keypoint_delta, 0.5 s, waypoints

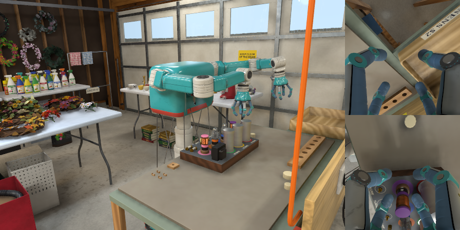R 366 380 1337, 0 100 0, -4 0 -100, 46, tips 0 -30 124, 29 0 123, 0 30 123, -30 0 123. L 675 338 1564, 20 98 2, 55 -13 83, 63, tips 0 38 123, 38 0 123, 0 -38 123, -39 0 123. Base. Camera 546, -1 27 96, 100 4 0

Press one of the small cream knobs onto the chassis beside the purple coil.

R579583549505500507500501498t500500500i500500500m500501500r500500500 L500500500502499503497500496t500500500i499500500m500499500r500500500 B500500500
